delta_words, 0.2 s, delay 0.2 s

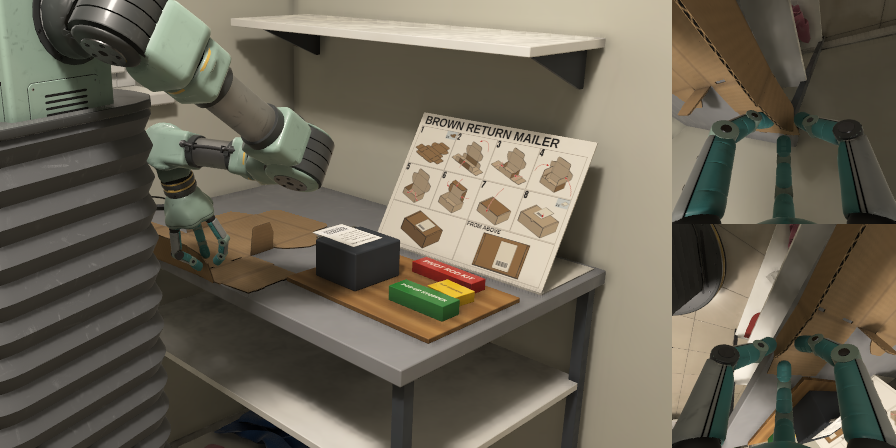R -241 538 1424, 21 95 23, 71 -31 63, 26, tips 0 -19 147, 19 11 146, -19 11 146. L -474 535 1631, 13 86 49, -50 48 -72, 26, tips 0 22 146, 18 -10 147, -18 -10 147. Base. Camera 592, 0 31 95, 100 -1 0

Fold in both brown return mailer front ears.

R left 1 down 5 tipaway 0 close 13t500508500i494497500m506496500 L down 8 away 1 tipaway 0 close 13t500494500i494503500m507504500 B500500500
